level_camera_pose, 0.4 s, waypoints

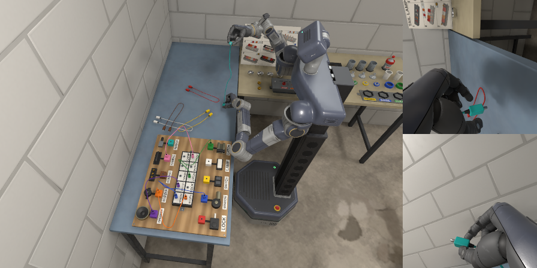R 149 728 1155, -47 30 -83, -86 -35 36, 3, tips 16 33 124, 16 58 125, 7 45 63, -10 43 56, -22 41 51. L 160 1216 1196, -68 67 31, -43 -1 -90, 19, tips 15 -23 124, 15 -70 126, 6 -44 74, -10 -40 66, -22 -39 59. Base. Camera 1289, 0 79 61, 100 0 0
R537682539453530417414465536003t500500500i500500500m500500500r500500500l500500500 L540804549432567531457499410019t500500500i500500500m500500500r500500500l500500500 B500500500

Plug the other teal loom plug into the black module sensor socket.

R537682539453530417414465536000t501508498i501492497l501499501 L538804550432567532457499410019m500500499
